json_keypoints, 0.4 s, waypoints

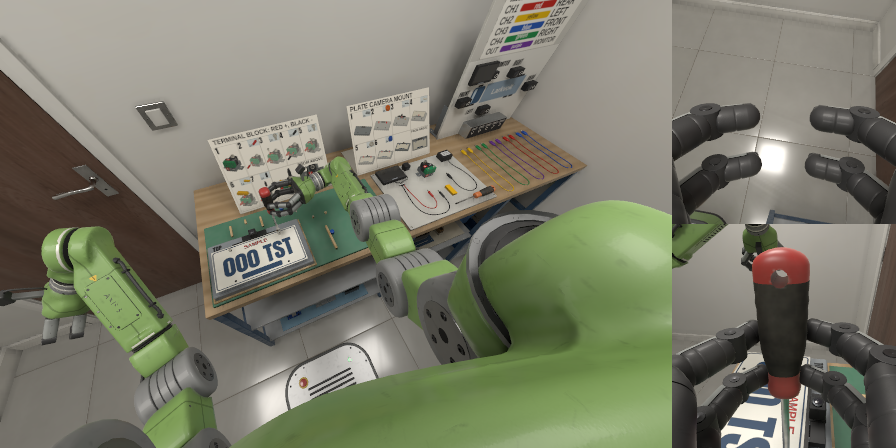R 587 -14 220, -18 98 -5, 98 18 0, 25, tips 18 -20 147, 18 20 147, -18 17 145, -18 -17 147. L 435 499 217, -10 70 -71, 99 15 0, 30, tips 18 23 130, 18 -23 131, -18 -23 130, -18 23 130. Base. Camera 100 -28 759, 52 -22 -82, -39 -92 0
{"right": {"points": [608.3, -132.4, 226.2, 565.1, -18.4, 220.4, 609.2, -10.5, 220.5], "thumb": [18.5, -20.4, 146.6], "index": [18.4, 20.4, 146.5], "middle": [-18.4, 16.9, 145.4], "ring": [-18.4, -17.4, 146.6]}, "left": {"points": [447.4, 415.2, 301.6, 459.9, 502.7, 216.7, 410.7, 495.4, 216.5], "thumb": [18.4, 22.9, 130.3], "index": [18.4, -22.8, 130.7], "middle": [-18.4, -22.7, 130.4], "ring": [-18.4, 22.7, 130.5]}, "base": [0.0, 0.0, 0.000]}

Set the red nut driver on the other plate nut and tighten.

{"right": {"points": [607.4, -132.1, 223.7, 571.4, -16.8, 217.7, 600.9, -11.5, 217.7], "thumb": [18.4, 7.5, 132.6], "index": [19.4, -18.6, 124.5], "middle": [-17.4, -19.0, 123.5], "ring": [-17.4, 18.8, 127.5]}, "left": {"points": [447.1, 415.0, 301.6, 459.6, 502.5, 216.7, 410.2, 495.2, 216.5], "index": [18.4, -23.1, 130.0], "middle": [-18.4, -22.8, 130.3], "ring": [-18.4, 22.6, 130.4]}, "base": [-0.1, -0.3, 0.000]}
